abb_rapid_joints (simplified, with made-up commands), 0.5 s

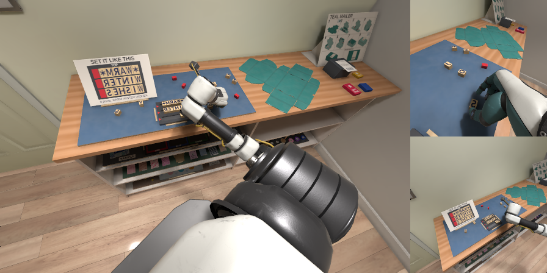R joints 7 36 115 -8 -109 117, 406 -494 56, 39 -14 -91, -34 -94 0, 19, tips 15 23 124, 15 71 125, 6 44 74, -10 40 66, -21 39 60. Torso joints 267. Base. Head -47 52. Camera 89 -59 567, 34 -45 -83, -73 -68 7
MoveAbsJ [6.7,35.7,115.1,-7.8,-109.5,116.7], v10, fine, tool0;
g_MoveTo 19.5;
Set_thumb [14.8,22.6,124.2];
Set_index [15.2,70.8,125.4];
Set_middle [6.4,43.5,74.0];
Set_ring [-9.7,40.1,65.8];
Set_little [-21.3,39.3,59.7];
Set_torso [266.5];
Set_base [0.0,0.0,0.0];
Set_head [-47.0,52.1];

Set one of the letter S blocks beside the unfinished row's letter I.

MoveAbsJ [7.3,33.0,112.0,-10.6,-107.9,115.8], v30, fine, tool0;
g_MoveTo 19.4;
Set_thumb [15.0,21.9,124.2];
Set_index [15.1,70.5,125.3];
Set_middle [6.3,43.7,74.3];
Set_little [-21.1,39.3,59.8];
Set_base [0.0,-0.1,0.0];
